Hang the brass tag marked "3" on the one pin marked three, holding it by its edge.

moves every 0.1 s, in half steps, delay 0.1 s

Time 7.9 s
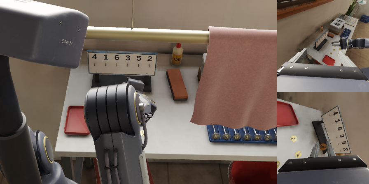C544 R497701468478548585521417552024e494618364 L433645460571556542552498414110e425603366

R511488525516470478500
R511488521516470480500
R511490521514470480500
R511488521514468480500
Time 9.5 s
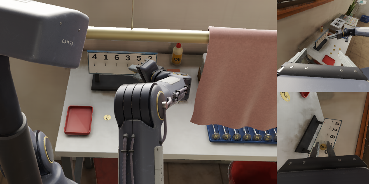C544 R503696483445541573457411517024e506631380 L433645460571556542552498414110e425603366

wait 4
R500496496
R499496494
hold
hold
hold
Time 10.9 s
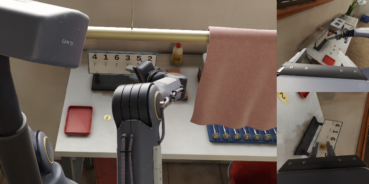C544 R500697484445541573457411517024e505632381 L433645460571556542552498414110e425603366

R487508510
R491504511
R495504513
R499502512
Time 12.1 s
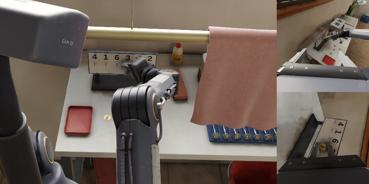C544 R496701492445541573457411517024e505639386 L433645460571556542552498414110e425603366

hold
hold
hold
R500498498500500500513
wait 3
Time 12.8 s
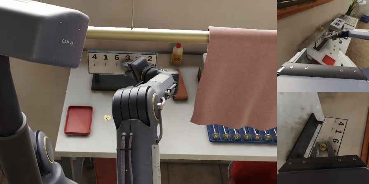C544 R496701493445541573457411517024e505639386 L433645460571556542552498414110e425603366

hold
hold
R501496490
R499494476e491486491
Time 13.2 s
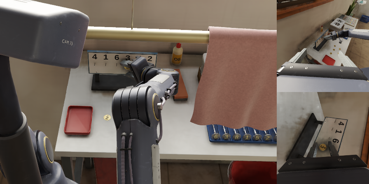C544 R496701493445541573457411517037e505639386 L433645460571556542552498414110e425603366

R499486454
R496476430498500498500
R495468422496500496500
R496468434493498495500
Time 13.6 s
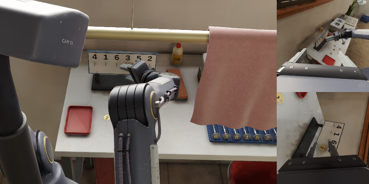C544 R496699484445542572457412518037e503632380 L433645460571556542551498414110e425603366

R498474452493498495500
R498480470493500495500
R498488484
hold
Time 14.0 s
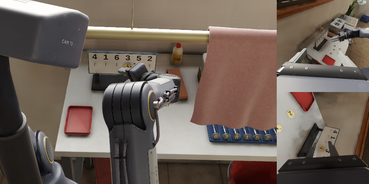C544 R495693474447547570453414522037e501623372 L433645460571556542551498414110e425603366

hold
hold
hold
hold
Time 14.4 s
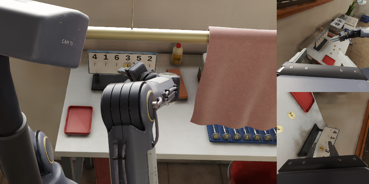C544 R495693473447548570453415522037e501623371 L433645460571556542551498414110e425603366

hold
hold
hold
hold
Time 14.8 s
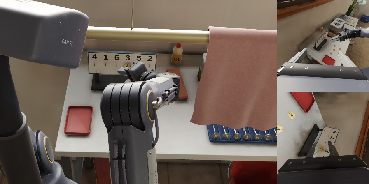C544 R495693473447548570453415522037e501623371 L433645460571556542551498414110e425603366

done
